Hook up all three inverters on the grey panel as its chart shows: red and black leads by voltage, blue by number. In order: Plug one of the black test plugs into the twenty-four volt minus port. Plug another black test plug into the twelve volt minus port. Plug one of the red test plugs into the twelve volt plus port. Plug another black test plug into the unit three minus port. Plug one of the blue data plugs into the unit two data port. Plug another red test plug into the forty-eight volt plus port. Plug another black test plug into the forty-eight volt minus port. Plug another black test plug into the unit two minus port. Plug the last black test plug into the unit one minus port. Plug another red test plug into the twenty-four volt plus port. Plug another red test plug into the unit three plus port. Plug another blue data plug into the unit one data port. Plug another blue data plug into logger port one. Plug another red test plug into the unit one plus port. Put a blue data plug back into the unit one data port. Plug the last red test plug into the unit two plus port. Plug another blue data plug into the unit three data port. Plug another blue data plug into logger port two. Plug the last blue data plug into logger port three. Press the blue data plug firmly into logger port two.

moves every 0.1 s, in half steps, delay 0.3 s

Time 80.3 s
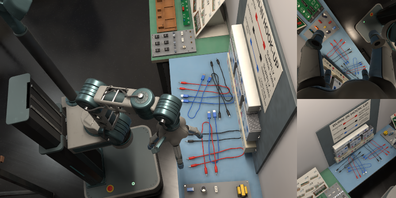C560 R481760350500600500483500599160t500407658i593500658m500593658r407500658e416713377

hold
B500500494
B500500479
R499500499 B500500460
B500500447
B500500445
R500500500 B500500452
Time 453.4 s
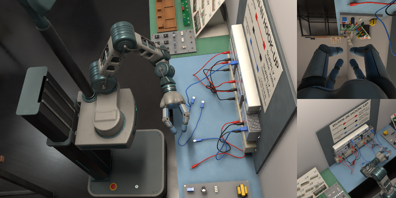C560 R483791376516531406572431490036t500473658i527500657m500528658r473500658e434723449

R475564604560500517500
R478554610559496519500
R479542618556490519500
R482532624555482517500e444490487
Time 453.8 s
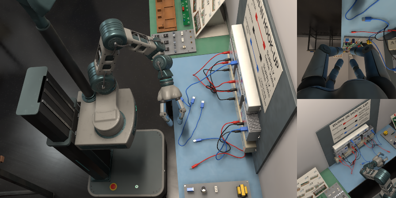C560 R478803392511558419576442469036t500473658i527500657m500528658r473500658e426719449

R486524625552474515500
R489520619550468516500
R501520606545454519500
R511518592539440519500
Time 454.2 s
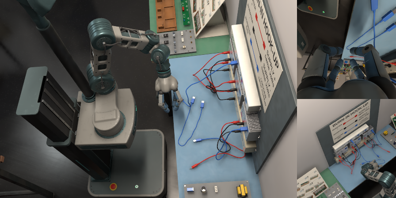C560 R474814420507588452586470458036t500473658i527500657m500528658r473500658e413715447

R520516576535424518500
R528514564532410513500
R535512551530404509500
R533512541530402506500
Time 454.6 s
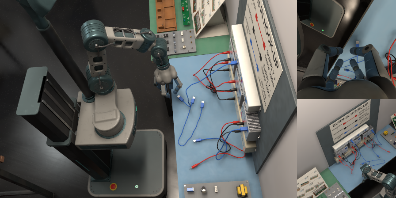C560 R474818442506598481599491486036t500473658i527500657m500528658r473500658e412714445

R535514521529406504500
R537516504527410506500
R540516480526414507500e585522472
R539518463527418509500
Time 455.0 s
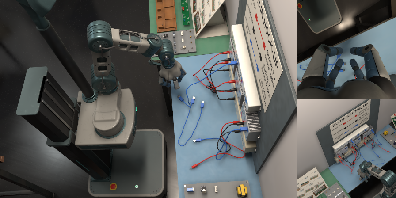C560 R480821453503600505586494551036t500473658i527500657m500528658r473500658e421715442

R535516456527430509500
R533514457523444507500
R524512468517458505500
R513508480514472502500
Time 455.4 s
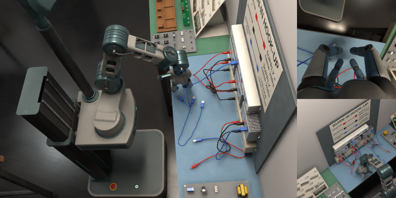C560 R487824449489597522543485589036t500473658i527500657m500528658r473500658e439720435

hold
R503500497
R500500500500500500500
hold
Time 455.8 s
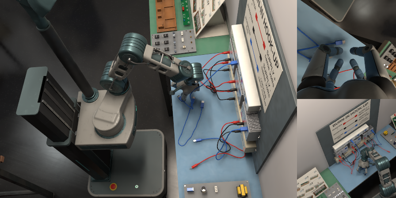C560 R492826443480594528519475595036t500473658i527500657m500528658r473500658e448723430

hold
hold
R488516492
R475534486499498501500
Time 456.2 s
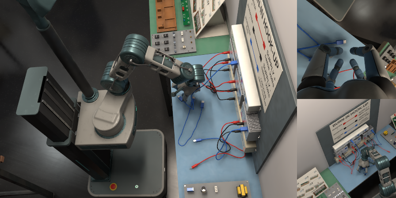C560 R492826443479593529517474595036t500473658i527500657m500528658r473500658e449723430

R469546483499496501500
R472548483
R484544488499498499500
R493532496
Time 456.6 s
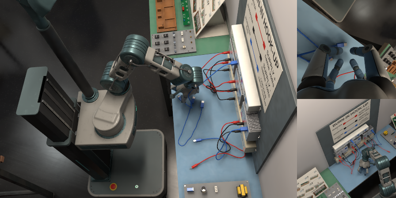C560 R489831441478593529517475595036t500473658i527500657m500528658r473500658e450724429

R497518500
Rm500499500
Rt500507497i486500494m500486494r511500495
Rt500515493i473500486m500473486r524500488
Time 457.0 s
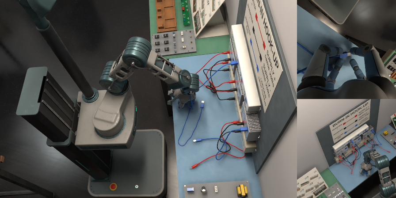C560 R486838439479594528515475596034t500474657i527500657m500528658r475500657e451725428

Rt500521489i466500479m500465479r533500480
R500504503501500501500t500515493i480500488m500479488r524500486
Rt500521488i475500482m500481486r533500477
R501504501t500522487i472500479r535500475
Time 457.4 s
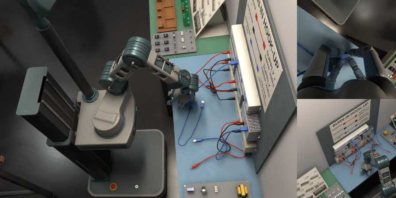C560 R485839439478594527515476596012t500480654i512500651m500511650r481500654e451726428

Ri472500478m500493495r535500474
R500506503m500500501
hold
hold
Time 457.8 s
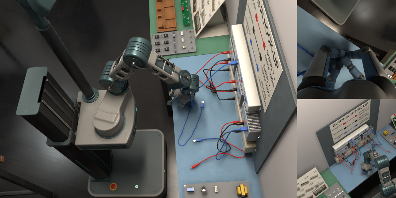C560 R486839439478594528515475596000t500481654i512500651m500491636r481500654e452726428

R500504503
R500502503
R500498503
R500492503
R500482500t500519489i474500480m500502503r533500478
R501470499t500514492i481500486m500508507r526500484
R500464500t500513494i482500488m500509508r524500486
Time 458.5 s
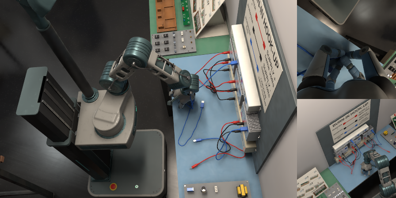C560 R486839439478594528515475596000t500481654i512500651m500491637r481500654e452726428

R500466500m500508506r525500485
R500476500
R500490500
R500498500
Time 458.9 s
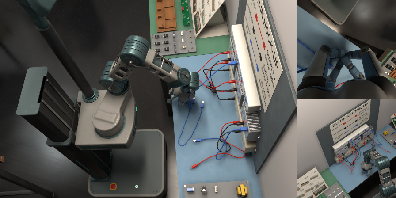C560 R486833439478594528515475596000t500481654i512500651m500493640r481500654e449723429

hold
hold
R500490506500512500500i481500487m500505504r525500486
R501476514499526499500
R503456524494548497500
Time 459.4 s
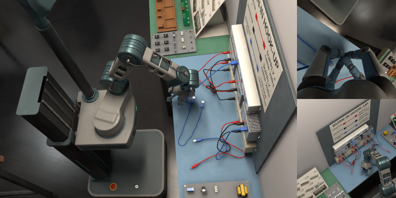C560 R486830439478593528515475596000t500480654i512500652m500494640r481500654e447722429

R504440531494568497500t500516491i477500482m500501501r529500481
R510430536497580497500t500519489i474500479m500498499r533500478
R516428536500586497500t500521487i471500475m500495496r536500474
R524432536503590497500m500496497
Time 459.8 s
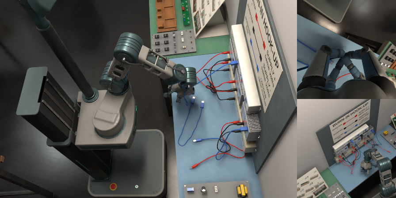C560 R486824443486595530539477589000t500480654i512500652m500494640r481500655e438718432

R528436534504590496500m500498498r537500473
R531438531508590494500r536500474
R535436527512590492500
R545436519515586489500
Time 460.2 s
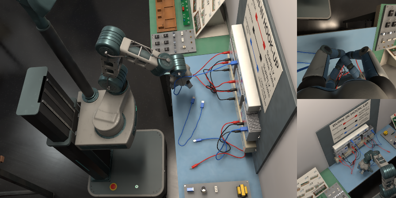C560 R491809450509595531583476550000t500481653i511500651m500492638r480500655e422713437

R557436512516582485500
R571438502515580478500
R581440498513574471500t500519489m500498499
R587450490511562464500i480500484m500502503r537500473
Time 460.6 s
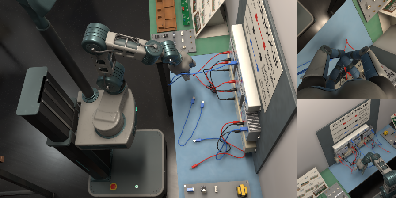C560 R500796455533591525594469490000t500482653i511500651m500492638r480500655e411713440

R591464486509548460500i484500487m500506508r536500473
R588484480504532457500
R584498479500522459500
R571508481501518466500
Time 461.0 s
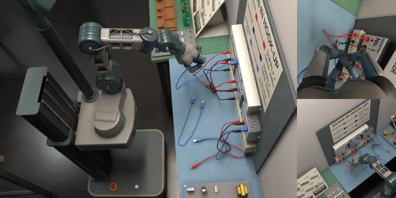C560 R515785454557581513573457448000t500481653i502500646m500487632r481500654e409713441

R557510487507514474500e539514511
R539510493508510483500
R522506496507508490500
R513504498
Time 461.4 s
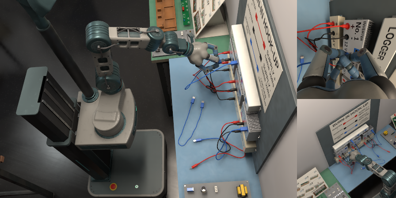C560 R533783450578563502548442434000t500481654i502500646m500487633r481500654e416713442

Rt500516492i490500492m500511511r530500480
Rt500512495i495500496m500516514r525500485
hold
Rt500513493m500515513
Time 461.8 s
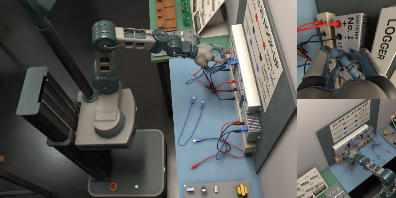C560 R539784450583556500539442429000t500481654i502500646m500487633r481500654e421715444

Rt500509496i499500499m500519515r517500491
Rt500507497i502500500m500521516r512500493
hold
Ri497500497r512500494
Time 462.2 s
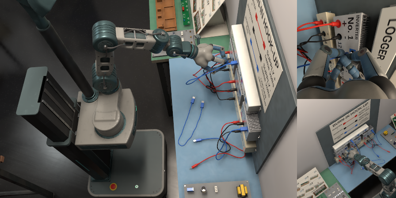C560 R539784450583556500539442429000t500479655i505500648m500489635r482500654e421715444

R504498498503500511500i492500495m500510507
R507496495513500531500
R511492494515498543500t500510495i490500494m500498498r514499493
R514488497508498542500m500497498r514499493
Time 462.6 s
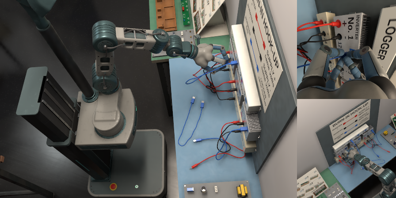C560 R539784450582557500540442429008t500478656i513500652m500505648r482500654e421715444

R511490499503498530500t500513493i486500491m500493495r518499490
R510496501502498515500t500516491i483500488m500489493r522499486
R508496500t500515492i484500490m500491494r521499488
R506494497503500500500t500509496i492500496m500499500r513499494
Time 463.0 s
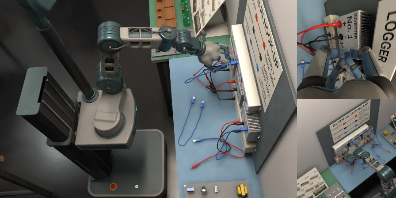C560 R541783449565576505553459426009t500478655i512500651m500507648r482500654e430716441

R504490498508500500500t500510496r513498494
R504488496516500501500t500513494i487500492m500495497r517498490
R504490496510500498500t500516491i483500488m500490493r522498486
R503492500494500495500t500519489i479500485m500486490r526498483
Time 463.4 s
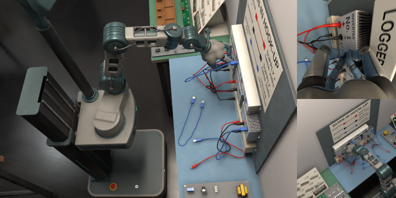C560 R542782449562579507555463425009t500478655i512500652m500506648r482500654e432716441

R502494504481500491500t500522487i476500482m500483487r529498480
R503498506477500490500t500524485i473500478m500481484r532498476
R503498503485502489500m500481485r532498476
R506498500504502487500m500485488r532498476
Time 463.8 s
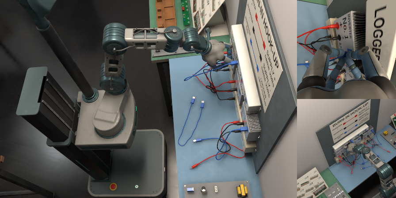C560 R542780449563578508555464425007t500479655i511500651m500505647r483500654e431716441

R506500497513502485500t500523486i474500479m500497499r532498476
R506498497509500484500i487500490m500510513r532498477
R507498498502500486500m500512515r532498477
R508498500m500512514r532498477
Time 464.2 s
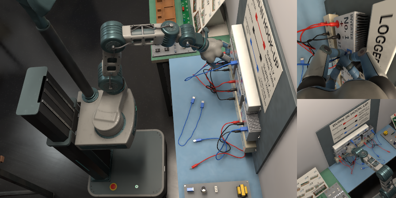C560 R542780449568573504551456426000t500479654i499500643m500483628r483500654e428715442

Ri488500489m500510512r532498477
Rm500510511r532497477
Rr532497477
Rr532497477
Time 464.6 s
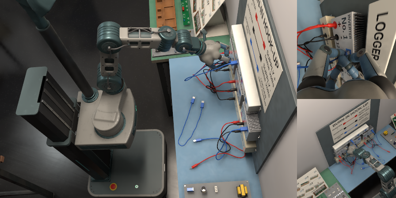C560 R542780449572569506549455425000t500479654i500500645m500484631r483500654e426715442

R507498498506502497500r532497477
R507496498510502498500r532497477
R507496495514502499500r532497477
R507496495514500499500r532497477
R507498495511500497500r532497477
R507500498t500525486i484500487m500507510r532500476
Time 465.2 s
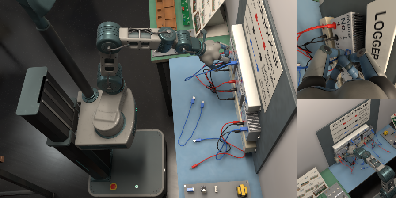C560 R542780449572569508548458423000t500479654i500500645m500484631r483500654e426715441

R507500501500500497500
R509498502496502496500
R509500502496502496500
hold
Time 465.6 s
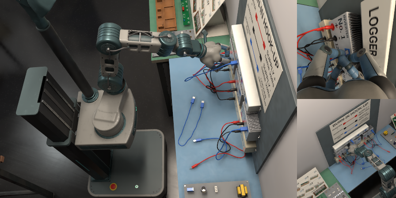C560 R543780448573568512548463420000t500481654i500500645m500484631r487500652e426715440

hold
hold
R507500501
R504500501503500497500
